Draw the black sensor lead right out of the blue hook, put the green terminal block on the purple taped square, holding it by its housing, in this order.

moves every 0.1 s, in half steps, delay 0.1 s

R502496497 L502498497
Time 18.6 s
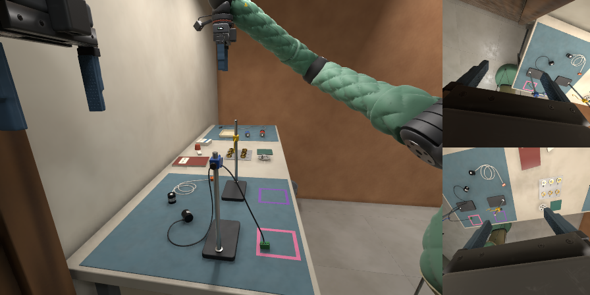C517 R502494449500600500511500599110e604496497 L454510316500600500511500599110e488509207

R502496497 B495500500
B483500500
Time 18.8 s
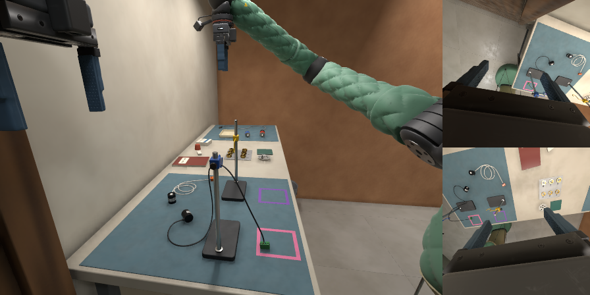C517 R502495449500600500511500599110e605495497 L454511316500600500511500599110e489509207

B468500501
B455500501
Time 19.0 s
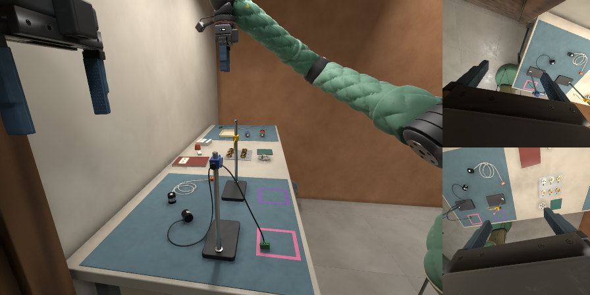C517 R508495448501600500511500599110e612496497 L460511316501600500511500599110e495509206

B448499501
B446499501
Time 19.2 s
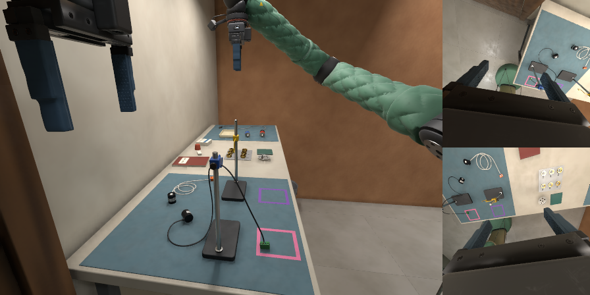C517 R521494446500600500510500599110e623496496 L473510313500600500510500599110e506508204

B452500501
B462500500
